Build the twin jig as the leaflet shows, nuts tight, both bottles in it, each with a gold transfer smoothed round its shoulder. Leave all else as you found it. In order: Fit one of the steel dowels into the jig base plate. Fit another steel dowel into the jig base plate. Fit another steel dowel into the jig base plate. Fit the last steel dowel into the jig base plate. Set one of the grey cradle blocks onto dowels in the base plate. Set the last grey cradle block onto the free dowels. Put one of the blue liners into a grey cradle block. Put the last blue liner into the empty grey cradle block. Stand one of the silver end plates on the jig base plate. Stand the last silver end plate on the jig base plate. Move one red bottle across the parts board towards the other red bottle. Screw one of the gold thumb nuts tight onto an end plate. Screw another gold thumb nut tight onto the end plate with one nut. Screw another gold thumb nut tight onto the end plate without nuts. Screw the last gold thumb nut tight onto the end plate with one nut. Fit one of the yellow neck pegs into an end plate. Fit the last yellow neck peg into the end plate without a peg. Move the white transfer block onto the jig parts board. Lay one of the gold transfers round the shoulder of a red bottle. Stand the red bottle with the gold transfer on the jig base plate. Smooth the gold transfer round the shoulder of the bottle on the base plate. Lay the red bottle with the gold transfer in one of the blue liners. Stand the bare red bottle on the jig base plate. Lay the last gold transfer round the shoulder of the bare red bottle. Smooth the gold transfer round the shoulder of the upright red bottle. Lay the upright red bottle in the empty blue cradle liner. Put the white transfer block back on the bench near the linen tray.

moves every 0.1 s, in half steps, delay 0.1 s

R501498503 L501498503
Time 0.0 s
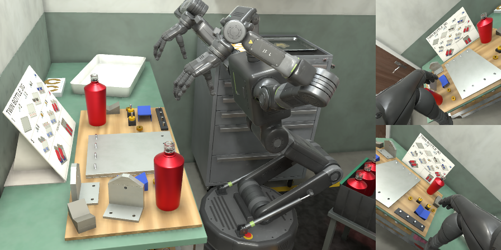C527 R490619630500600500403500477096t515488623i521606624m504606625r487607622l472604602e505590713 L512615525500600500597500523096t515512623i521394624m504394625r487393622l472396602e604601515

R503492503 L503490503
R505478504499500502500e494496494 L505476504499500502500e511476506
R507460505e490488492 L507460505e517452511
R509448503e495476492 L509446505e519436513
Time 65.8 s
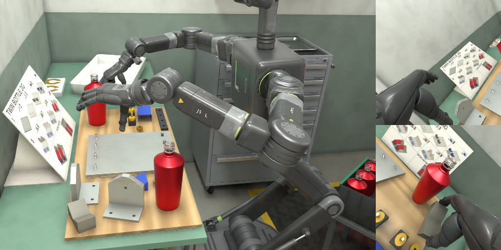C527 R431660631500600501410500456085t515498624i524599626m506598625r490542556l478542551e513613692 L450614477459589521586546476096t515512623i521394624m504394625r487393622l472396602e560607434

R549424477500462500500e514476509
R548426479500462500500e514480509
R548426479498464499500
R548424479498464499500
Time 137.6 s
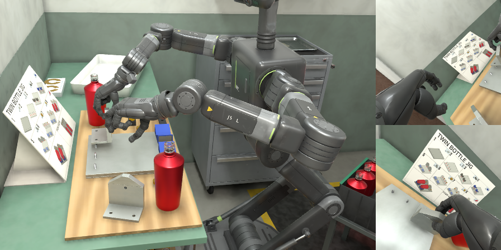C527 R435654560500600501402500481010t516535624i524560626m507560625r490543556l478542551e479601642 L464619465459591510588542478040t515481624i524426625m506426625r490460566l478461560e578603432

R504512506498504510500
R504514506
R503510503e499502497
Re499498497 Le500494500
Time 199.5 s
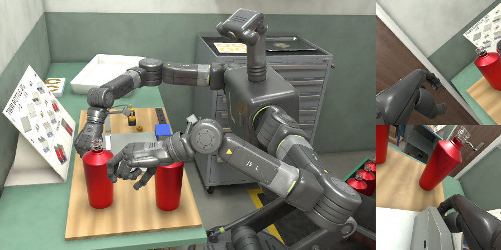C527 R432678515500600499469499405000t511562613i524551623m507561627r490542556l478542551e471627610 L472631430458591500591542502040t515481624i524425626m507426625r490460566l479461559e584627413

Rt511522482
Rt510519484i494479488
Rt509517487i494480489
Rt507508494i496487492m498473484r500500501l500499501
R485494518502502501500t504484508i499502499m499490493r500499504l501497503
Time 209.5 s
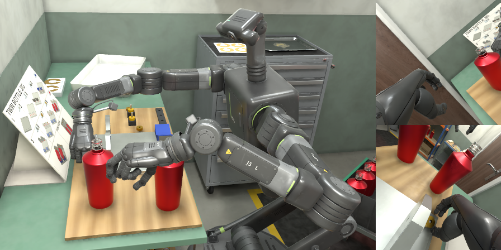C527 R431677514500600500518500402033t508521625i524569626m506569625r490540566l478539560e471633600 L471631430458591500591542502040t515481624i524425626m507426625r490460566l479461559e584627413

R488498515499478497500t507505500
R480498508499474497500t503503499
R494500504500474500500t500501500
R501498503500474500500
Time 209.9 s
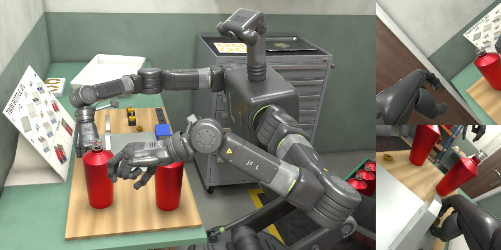C527 R431678516501600500534499406030t516525624i524569626m506569625r490540566l478539560e471633594 L471631430458591500591542502040t515481624i524425626m507426625r490460566l479461559e584627413

R502496505500474500500
R501496503500474500500
R502498501500476500500
hold
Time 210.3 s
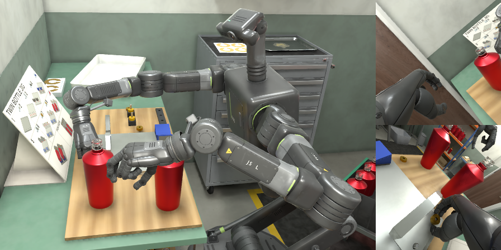C527 R431678516501600500551499414030t515524625i524569626m506569625r490540566l478539560e473632584 L471631430458591500591542502040t515481624i524425626m507426625r490460566l479461559e584627413

hold
hold
hold
Rt500505500i500496500m500497501
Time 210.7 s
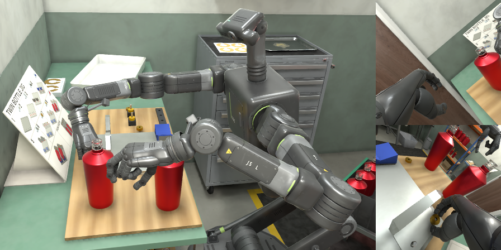C527 R431678516501600500554499416030t515524625i524569626m506569625r490540566l478539560e473632583 L471631430458591500591542502040t515481624i524425626m507426625r490460566l479461559e584627413

Rt500506500i500495500m500496501
Rt500506500i500494500m500495500
Rt500501500i500499500m500494500
Rt500500499m500494499
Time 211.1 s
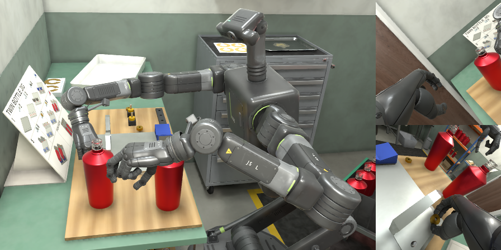C527 R431678516501600500554499416023t515528625i524566626m506564626r490540566l478539560e473632583 L471631430458591500591542502040t515481624i524425626m507426625r490460566l479461559e584627413

Rt500505499i499496499m500498499
Rt502528491i498485496m500489495r500500498l501500498
Rt505542481i497478492m499483491r500500497
Rt505541480i497478492m499482491r500500497l501500497
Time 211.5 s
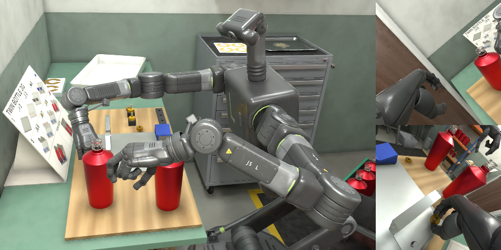C527 R431678516501600500554499416019t515530625i525565626m506562625r490540564l479539558e473632583 L471631430458591500591542502040t515481624i524425626m507426625r490460566l479461559e584627413

Rt505541479i496477491m499481490r500500497
Rt505541479i495476491m499480490r500500497l501500497
Rt506545474i494474489m499478488r500500497
Rt507550469i494471487m499476486r500500497l500500498
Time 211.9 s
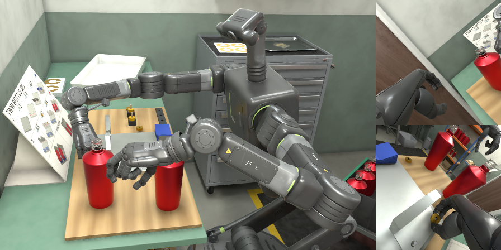C527 R430678517501600500553499415015t515532624i525566626m503558623r490540561l479539555e473632583 L471631430458591500591542502040t515481624i524425626m507426625r490460566l479461559e584627413

R504496501499506502500t508551467i494468485m502481489r500501497l500500498
R502496501499530502500i495467484l500500498e487500553
R506496502500552500500r500501498l500501498
R508496503500568500500
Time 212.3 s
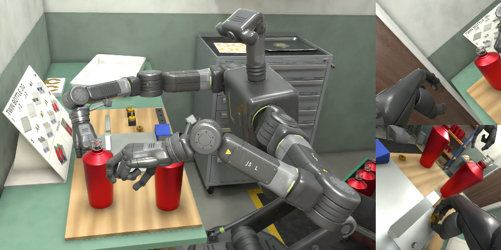C527 R430678516500600500536500407015t514532624i526565626m507558624r490541558l479540553e471632593 L471631430458591500591542502040t515481624i524425626m507426625r490460566l479461559e584627413

R506496502498576499500
R506496502498582499500i493470486m498479488r499501499l500501499e499474572
R504496501498584499500
R506494500498562499500t518548468i493470485r500501499l500501499
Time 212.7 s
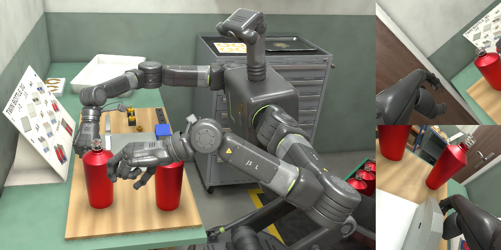C527 R430678515500600500480500402000t507554615i524559624m507558624r490541556l478541551e471628608 L471631430458591500591542502040t515481624i524425626m507426625r490460566l479461559e585627413

R508498507500530500500t515528480i495474487m498476486r500502499
R501498515t509521485i497478489m497472483
Rt508517488
Ri496477489m498471483
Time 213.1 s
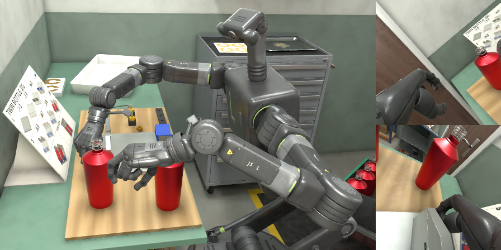C527 R431677515500600499467499406000t513565610i522555623m507561625r490543556l478541551e471626610 L471631430458591500591542502040t515481624i524425626m507426625r490460566l479461559e584627413

Rt507514491i496477489m497472484
Rt505501500i498486493m498481489r500499502l500499501
R499500515t503476511i500503499m500498496r500499503l501499503
Rt501459514i500514501m501510499r500498509l501498507
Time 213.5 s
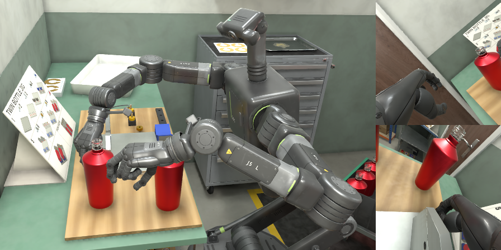C527 R431677515500600499467499406000t514562612i524556624m502554622r490542557l478541552e471626610 L471631430458591500591542502040t515481624i524425626m507426625r490460566l479461559e584627413

R500500513500494500500t501461513i500516502m503519504r500499505
R501504509503466499500t499464510
R502512507503438499500t499471506i500504501m501504501r500500502l500500502
R500512506503422499500t499469505m501499500l500500502
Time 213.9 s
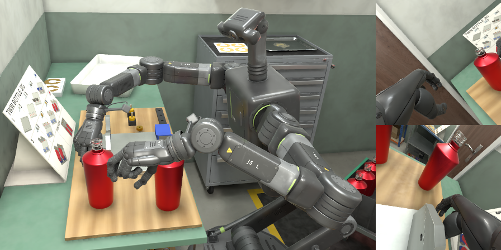C527 R431676515500600499489499401017t516540620i524572626m505572626r490541563l479539558e471629607 L471631430458591500591542502040t515481624i524425626m507426625r490460566l479461559e584627413

R500514511502418501500t499468505i500499500r500500502
R500514513502422501500t499466504
R496516516503430499500t498464503r500499501
R496516518503446499500t498463503
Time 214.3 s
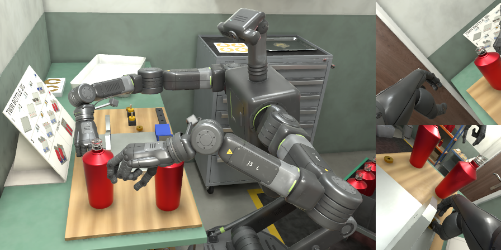C527 R432675514500600499543499410020t517535621i524571626m506570625r490541565l478539560e472632589 L472631430458591500591542502040t515481624i524425626m507426625r490460566l479461559e584627413

R494516517502472501500t497462503
Rt497462503
Rt497461502
Rt497461502
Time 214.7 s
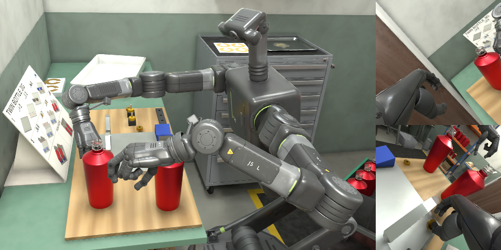C527 R432675514501600499555499416023t517532622i524571626m506570625r490540566l478539560e474631582 L472631430458591500591542502040t515481624i524425626m507426625r490460566l479461559e584627413

R488518521t498484504i500493500m500495500
Rt498490503
Rt499492503i500493500m500495500
Rt499491504i500493500m500495500
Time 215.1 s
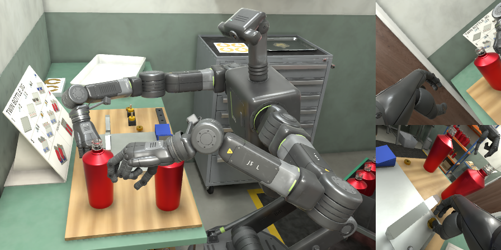C527 R431676515500600499554499416010t517539620i524564626m506565625r490540566l478539560e474631583 L471631430458591500591542502040t515481624i524425626m507426625r490460566l479461559e584627413

Rt498491504i500493499m500495500
Rt498491505m500495500
Rt498492504i499498499m500495500
Rt498493504m500495500
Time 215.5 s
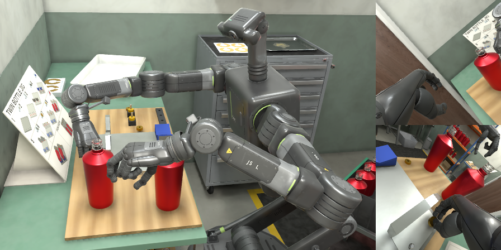C527 R431675516500600499554499416002t517542621i524560626m506559626r490540566l478539560e474631583 L471631430458591500591542502040t515481624i524425626m507426625r490460566l479461559e584627413

Rt498495503m500494500
Rt498495503m500500499
Rt498497503m500500499
hold
R498518506t498498502
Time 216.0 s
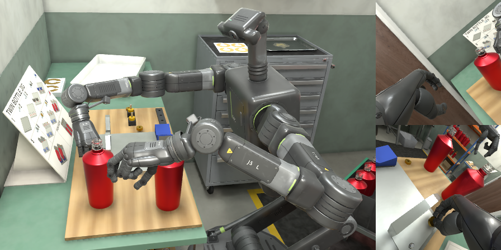C527 R431675516500600499554499416000t517544623i523560625m506559626r490540566l478539560e474631583 L471631430458591500591542502040t515481624i524425626m507426625r490460566l479461559e584627413

Rt499500500i500497499m500495498
Rt502521489i498486495m499485492r500500498l501500498
Rt505537474i496477489m498476486r500500497
Rt507540467i495476487m498474483r500500497l501500497
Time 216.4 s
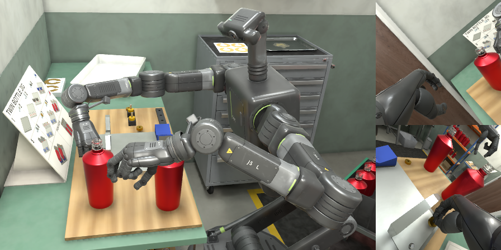C527 R431675516500600499554499416000t516549621i523556624m506557625r490540564l479539558e474631583 L471631430458591500591542502040t515481624i524425626m507426625r490460566l479461559e584627413

Rt507539469i495477488r500500497
Rr500500497l501500497
Rt507532473i495480490m498478486r500500497
Rt507532473m499478486r500500497l500500498
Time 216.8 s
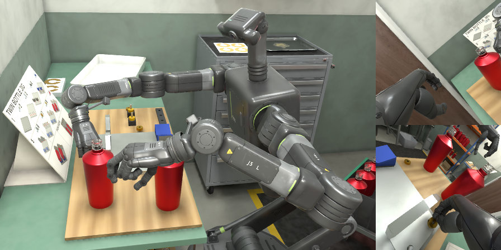C527 R432675515501600499554499416000t516555618i524554623m506554623r490540560l479539555e474631582 L471631430458591500591542502040t515481624i524425626m507426625r490460566l479461559e584627413

R496514511502512501500t499489505i499505502m501503501r500500506l499500505
R494514511502536501500t502506497i498495498m500493496r500501505l500500504e485508569
R496516511502558501500t505525483i496485493m500483490r499501501l500501501e483506594
R498516510502572501500t508534473i495478489m499477486r500500497l501501497e488502598
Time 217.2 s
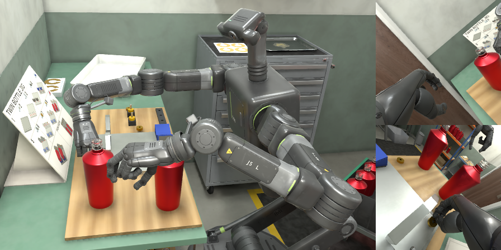C527 R431675515501600499534499406000t515554619i523556623m505555624r490540564l479539558e471631594 L471631430458591500591542502040t515481624i524425626m507426625r490460566l479461559e584627413

R498514510502578501500t506527480i497482492m500481489r500500497e495492585
R498514510502584501500t505519486i499486494m501485492r500500497l501501498e499478572
R500514511501582498500t502511492i498493498m500489495r500500497l500500498e502464554
R500512511500556500500t500504496i499498500m500493497r500500497l500500498
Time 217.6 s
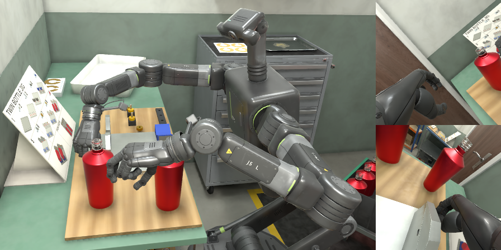C527 R431676515500600499477499403000t516557617i525552622m505555624r490540560l479540554e471626608 L471631430458591500591542502040t515481624i524425626m507426625r490460566l479461559e584627413

R500512511500524500500t499495501i499503502m501497499r500501497l500500498
Rt499487504i501507503m502500500r500501497l500501498
R501512509503502499500t498486505i501508504m501501501l500501498
Rt497487504i501506503r499502500l500501499
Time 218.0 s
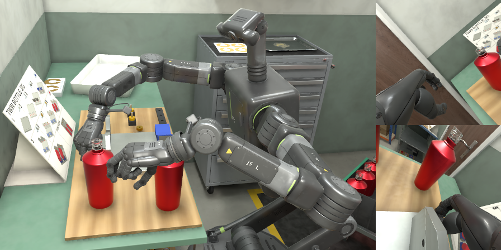C527 R431676516500600498467498406000t516552618i525559626m506556624r490541556l478541552e471625610 L471631430458591500591542502040t515481624i524425626m507426625r490460566l479461559e584627413

Rt497490504r499501501l500500501
Rt498487505i499501500m501502501r500500502
R501508509t498481506i499505500m501508501l501499504
Rt499475506i499509500m501512501r500499505l501498506
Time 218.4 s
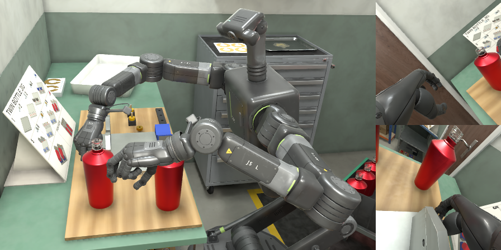C527 R431676516500600498467498406000t515549618i525562627m506559625r490542558l478541553e471624610 L471631430458591500591542502040t515481624i524425626m507426625r490460566l479461559e584627413

R502510507t499474505i500508499m500510500
R502512507t499475505i500505499l500499504
Rt500474505r500500502
Rt501472506i499500500r500500502
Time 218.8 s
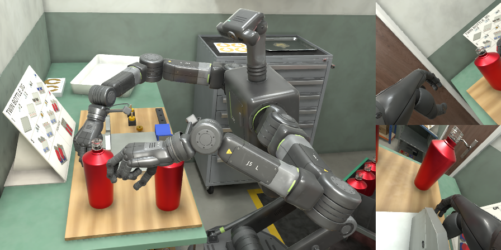C527 R431676515500600498467498406015t515540619i525570626m506569625r490541563l478539559e471624610 L471631430458591500591542502040t515481624i524425626m507426625r490460566l479461559e584627413

Rt501469506r500500502
R502512511503500499500t501469506r500500502
R503514514503486499500t501467505
R503516514503466499500t502466504
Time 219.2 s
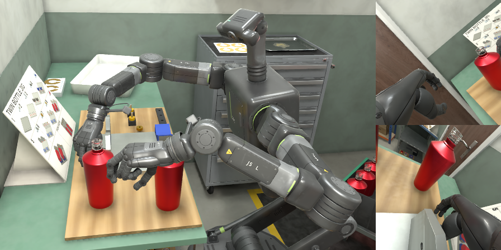C527 R430675515499600498471498404019t515536622i524569626m506569625r490541565l478539559e471625609 L471631430458591500591542502040t515481624i524425626m507426625r490460566l479461559e584627413

R503516516503454499500t502465503
R503518516503452499500t502463503
R502518518503452499500t502462502
R501518520504454499500t501460502
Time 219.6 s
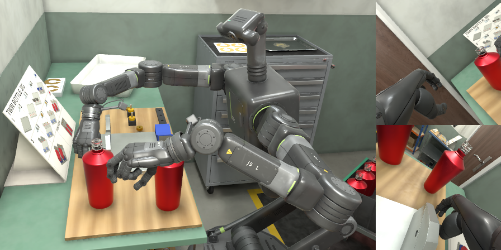C527 R431675514500600498504498400020t516534623i524569626m506569625r490541566l478539559e471630604 L471631430458591500591542502040t515481624i524425626m507426625r490460566l479461559e584627413

R509518533504468499500t501460501
R519518547t502458501e501504532
R490518545t505457501e500502517
R447518530t510455502e502502460
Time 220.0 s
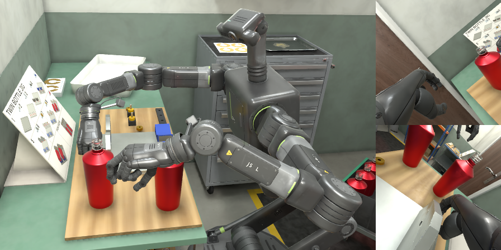C527 R432676519499600500519500402045t514510626i524569626m506571626r490541566l479539559e471631605 L471631430458591500591542502040t515481624i524425626m507426625r490460566l479461559e584627413

R435510491t503499500
R459504466t497519500i499494498
R508500456t497525500i499495499
R549496477t498517499i500499500
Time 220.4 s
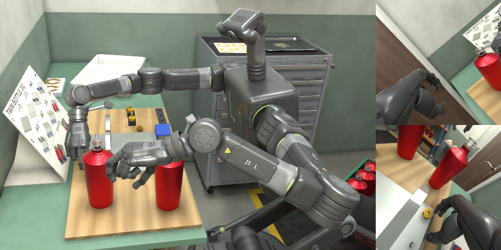C527 R425678514501600500518500402038t516516625i524569625m506569626r490541566l479539559e472632591 L471632430458591500591542502040t515481624i524425626m507426625r490460566l479461559e584627413

R572494507
R558496534i500501500
R530498547t510505500e498498559
R482498538t507507499e499498515
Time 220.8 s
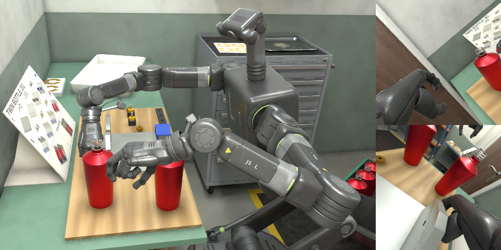C527 R435677518500600500518500402032t514523625i524569625m506569626r490541566l479539559e471632606 L471631431458591500591542502040t515481624i524425626m507426625r490460566l479461559e584627413

R440500512t502502500e499500455
R423500489t499500500
R452502468i499496499m500496498
R499498457500500500500m500499499
